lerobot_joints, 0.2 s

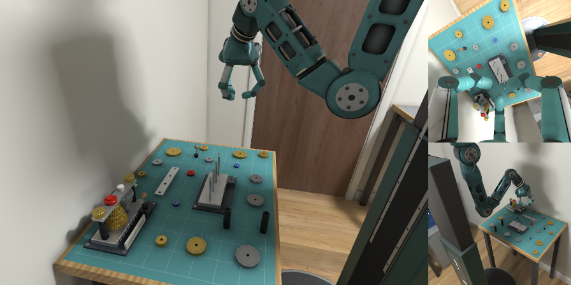R joints 17 -1 136 -24 -101 -154, 349 -130 268, 0 0 -100, -57 82 0, 30, tips 0 -23 137, 20 12 136, -20 12 136. Torso joints 845. Base. Camera 287 497 461, 16 -87 -47, -98 -20 3
{"j1.pos": 17.4, "j2.pos": -1.0, "j3.pos": 136.2, "j4.pos": -23.7, "j5.pos": -100.6, "j6.pos": -154.0, "grip.pos": 20, "thumb_x.pos": 0.0, "thumb_y.pos": -23.2, "thumb_z.pos": 136.8, "index_x.pos": 20.1, "index_y.pos": 11.6, "index_z.pos": 136.2, "middle_x.pos": -20.1, "middle_y.pos": 11.6, "middle_z.pos": 136.4, "t1.pos": 845.0, "forward.pos": 0.0, "left.pos": 0.0, "turn_left.pos": 0.0}

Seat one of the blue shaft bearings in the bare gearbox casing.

{"j1.pos": 17.5, "j2.pos": -1.0, "j3.pos": 136.2, "j4.pos": -23.6, "j5.pos": -100.6, "j6.pos": -154.1, "grip.pos": 20, "thumb_x.pos": 0.0, "thumb_y.pos": -23.1, "thumb_z.pos": 136.7, "index_x.pos": 20.5, "index_y.pos": 11.8, "index_z.pos": 135.9, "middle_x.pos": -19.5, "middle_y.pos": 11.8, "middle_z.pos": 136.7, "t1.pos": 845.0, "forward.pos": 0.1, "left.pos": 0.0, "turn_left.pos": 0.0}
